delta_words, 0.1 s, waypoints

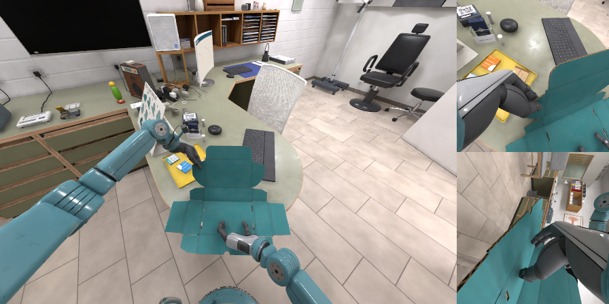R 22 612 223, -9 57 81, -100 -7 -6, 63, tips 11 9 124, 19 87 125, 4 88 125. L -120 482 414, 54 70 -46, -2 -54 -84, 0, tips 15 -38 124, 21 -49 125, 3 -50 125. Base. Camera 1376, 0 70 72, 100 0 0

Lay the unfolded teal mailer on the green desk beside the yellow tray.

R right 2 down 10 tipnear 1 tipright 1 open 5t504496500i502502500m500499500 L left 2 up 20 near 64 tipaway 18 tipright 1t505471486i499519491m501508495 B500500500
